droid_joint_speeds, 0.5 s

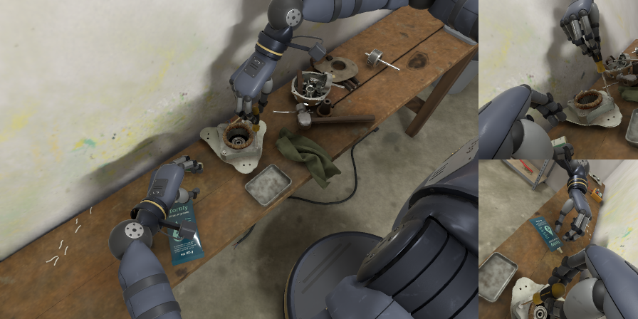R joints 84 20 -87 88 101 -58 -27, 495 66 199, -4 -1 -100, -2 100 -1, 16, tips 15 31 125, 24 61 126, 7 62 126, -10 42 58, -22 41 53. L joints 5 58 -12 99 119 -49 -51, 483 264 126, 8 -56 -82, -66 58 -47, 31, tips 15 -23 124, 24 -70 125, 7 -70 126, -10 -41 66, -22 -39 59. Torso joints 626. Base. Camera 137 405 783, 41 -33 -85, -66 -75 -3

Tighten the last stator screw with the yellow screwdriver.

[0.00, 0.01, 0.00, 0.00, 0.01, -0.01, -0.01, 1.00, 0.000, 0.000, 0.000, 0.000, 0.000, 0.000, 0.000, 0.000, 0.000, 0.000, 0.000, 0.000, -0.001, 0.000, 0.002, 0.00, 0.00, 0.00, 0.00, 0.00, 0.00, 0.00, 0.67, 0.000, 0.000, 0.000, 0.000, 0.000, 0.000, 0.000, 0.000, 0.000, 0.000, 0.000, 0.000, 0.000, 0.000, 0.000, 0.000, 0.000, 0.000, 0.000]
